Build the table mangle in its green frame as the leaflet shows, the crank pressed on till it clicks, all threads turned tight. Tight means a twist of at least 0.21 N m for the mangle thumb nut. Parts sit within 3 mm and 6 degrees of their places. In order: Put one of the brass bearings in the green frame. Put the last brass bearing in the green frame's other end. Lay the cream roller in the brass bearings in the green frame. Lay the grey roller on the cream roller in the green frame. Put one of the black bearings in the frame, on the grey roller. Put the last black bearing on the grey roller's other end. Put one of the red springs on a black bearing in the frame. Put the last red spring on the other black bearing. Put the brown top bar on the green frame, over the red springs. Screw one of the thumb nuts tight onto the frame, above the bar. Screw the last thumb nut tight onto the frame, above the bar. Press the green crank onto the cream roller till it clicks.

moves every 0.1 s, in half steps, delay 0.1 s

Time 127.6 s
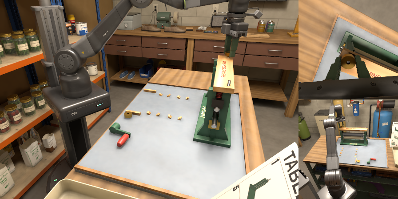C528 R585559459500600500520500402040e495502481

R496498501501490498500
R496496501501450498500
R496496501500408500500
R497498501500388500500
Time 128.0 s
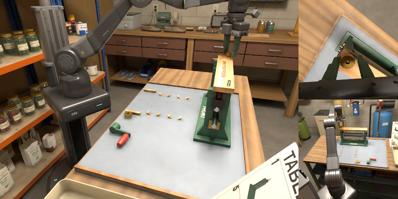C528 R585559459500600501544500410042e494501481

R497498501500382500500
R496498501500382500500
R496498501501382498500
R496498501501382498500
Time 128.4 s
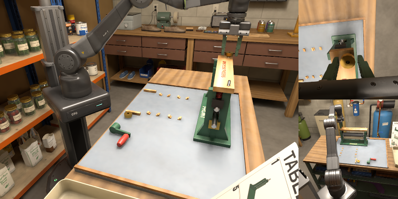C528 R585559459500600500597500477042e495502481

R496498501500384500500
R497498501500384500500
R497498501500382500500
R496496501500382500500
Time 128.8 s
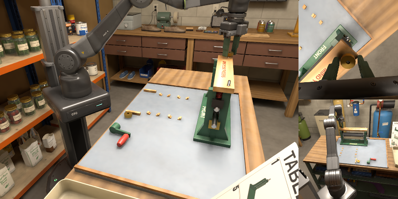C528 R585559459500600500572500569042e495502481

R496498501500382500500
R498498499500384500500
R498498499500384500500
R496498501500382500500
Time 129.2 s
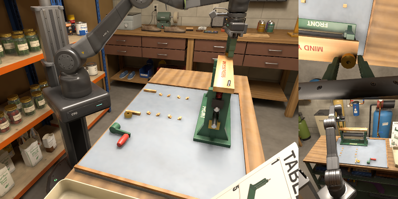C528 R585559459499600500503500600042e495502481

R496498501501382498500
R497496501501384498500
R496496499500384500500
R496498501500382500500
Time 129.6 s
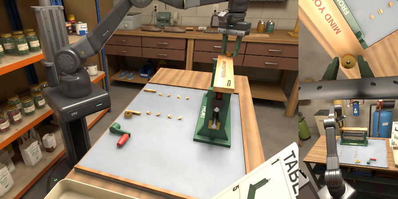C528 R585559459500600500425500566042e494501481

R497498501500382500500
R497498501500382500500
R498498499500382500500
R496498499501384498500
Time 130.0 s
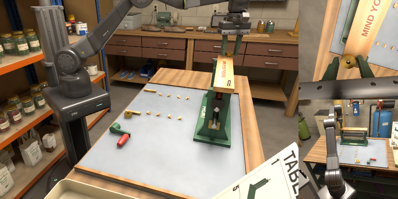C528 R585559459499600500404499472042e495502481

R496498499501384498500
R496496501500382500500
R497498501500390500500
R497498501500432500500
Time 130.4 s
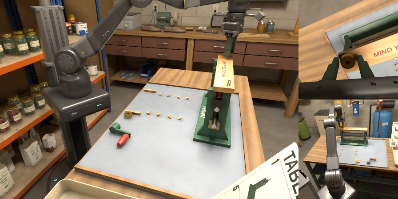C528 R585559459500600500450500413042e494501481

hold
hold
R497498501501500498500
hold
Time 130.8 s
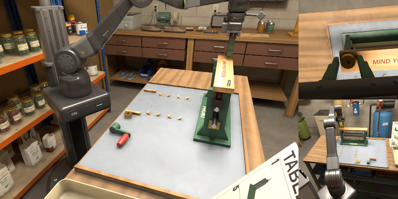C528 R585559459500600500468500405042e494501481

R496498501500500500500
R496498499500500500484
hold
hold
hold
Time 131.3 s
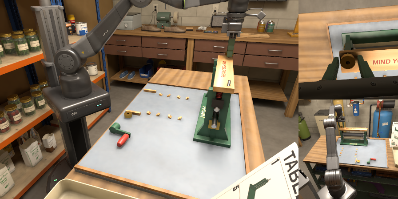C528 R585559459500600500469500405042e494501481

hold
hold
R496498501500508500500
R496498501500550500492
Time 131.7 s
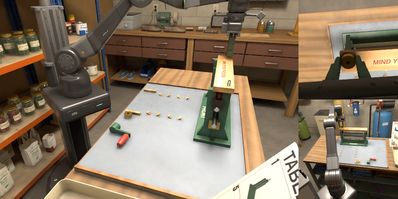C528 R585559459500600500469500405033e494501481

R496498501500594500500
R496498499499612502500
R496498499499616502500
R496498499500618500500
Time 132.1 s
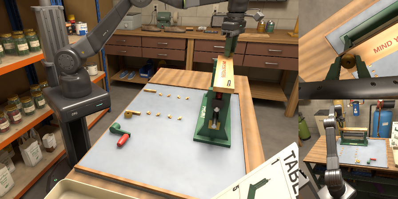C528 R585559459500600500415500447032e494501481

R496498501500618500500
R496498501499618502500
R497498501499618502500
R497498501499616502500
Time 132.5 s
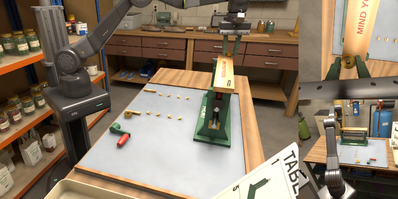C528 R585559459500600500402500522032e494501481

R498498499499616502500
R498498499500618500500
R498498499500618500500
R498498499500618500500
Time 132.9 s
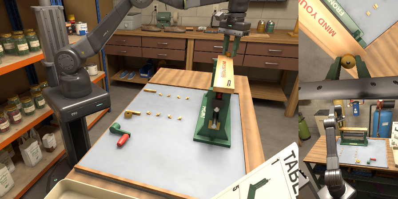C528 R585559459499600500455500589032e495502481

R498498499500618500500
R498498499500618500500
R498498499500616500500
R498498499498616499500
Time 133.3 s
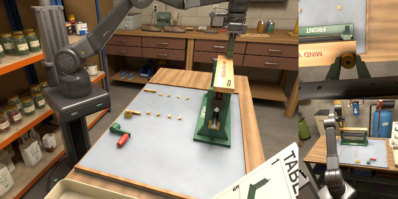C528 R585559459499600501551500586032e495502481

R498498499498618499500
R498498499500618500500
R498498499500618500500
R498498499500618500500
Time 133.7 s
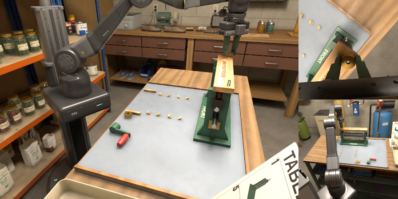C528 R585559459500600501596500526032e494502481

R496498499499618502500
R496498499499618502500
R496498499499616502500
R496498499500616500500
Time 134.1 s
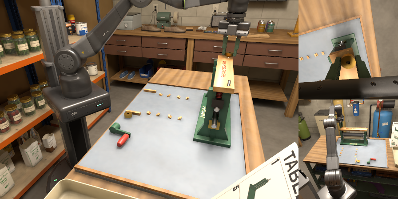C528 R585559459500600501574500433032e494501481

R496498499500610500500
R496498499500570500500
hold
hold
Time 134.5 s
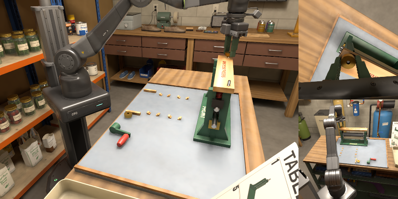C528 R585559459501600500522500402032e494501481

hold
R496498499500500500510
R496498499500500500509
hold
hold
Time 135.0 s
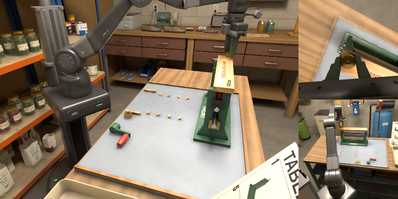C528 R585559459501600500520500402041e494501481

hold
hold
R497496501500472500500
R497496501500426500500
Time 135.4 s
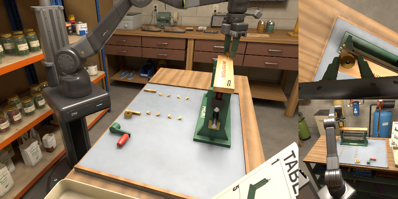C528 R585559459500600500528500404041e494501481

R497498501500394500500
R496498501500384500500
R496498501500382500500
R496498501500382500500
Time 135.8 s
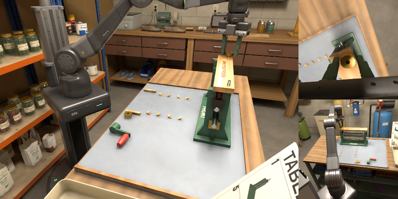C528 R585559459500600500585500447041e494501481

R497498501500384500500
R497498501501384498500
R497498501501382498500
R496498499500382500500
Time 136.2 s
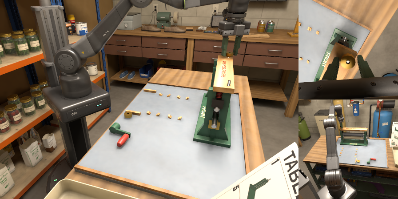C528 R585559459500600501595500532041e494501481

R496498499500384500500
R496498501500384500500
R496496501500382500500
R497498501500382500500
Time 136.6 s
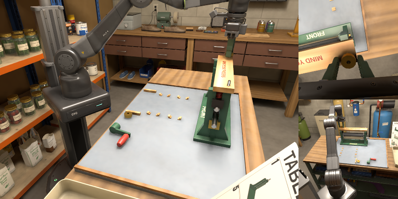C528 R585559459500600500536500593041e494501481

R498498499500384500500
R497498501500384500500
R496498501500382500500
R496498501500382500500
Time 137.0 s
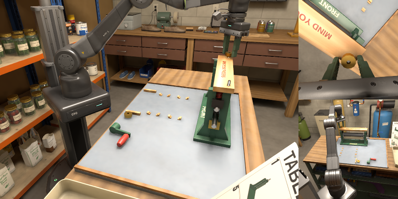C528 R585559459499600500450500587041e495502481

R498498499501382498500
R498498499501382498500
R496498501500384500500
R496496501500384500500
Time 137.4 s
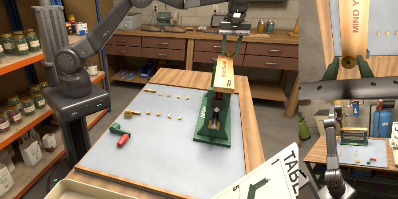C528 R585559459500600500401500516041e495502481

R497498501500382500500
R498498499501382498500
R497498501501384498500
R496496501500384500500
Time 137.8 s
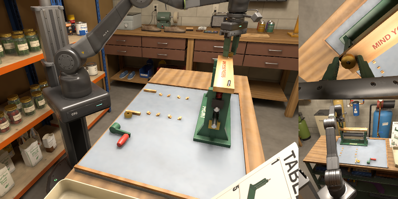C528 R585559459500600500433500426041e494501481

R496498501500408500500
R498498499500456500500
hold
hold
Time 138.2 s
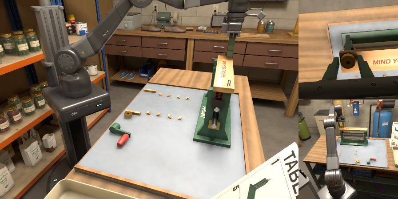C528 R585559459500600500468500405041e494501481

R496498501
R496498501500500500485
hold
hold
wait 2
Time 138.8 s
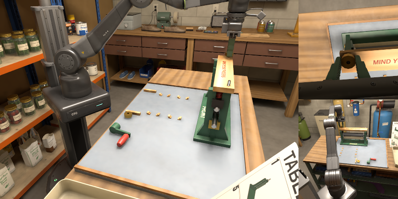C528 R585559459500600500468500405031e495502481

hold
R496498501500526500494
R496498501500574500500
R496498501500606500500
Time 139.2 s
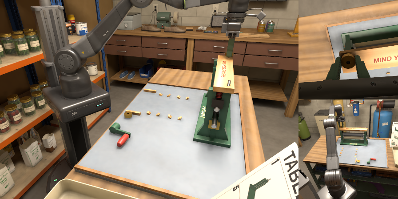C528 R585559459500600500454500411031e495502481

R496498499498616499500
R496498499498616499500
R496498501500616500500
R496498501500618500500
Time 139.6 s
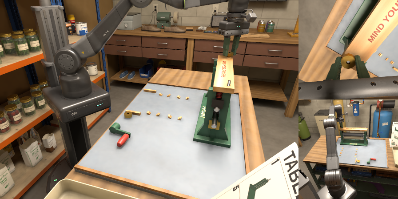C528 R585559459500600500403500477030e494501481

R497498501500618500500
R497498501499618502500
R498498499499618502500
R498498499500618500500
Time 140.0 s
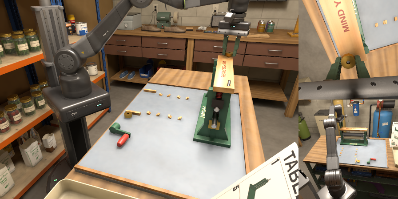C528 R585559459500600500421500561030e495502481

R498498499500616500500
R498498499500616500500
R498498499500618500500
R498498499500618500500
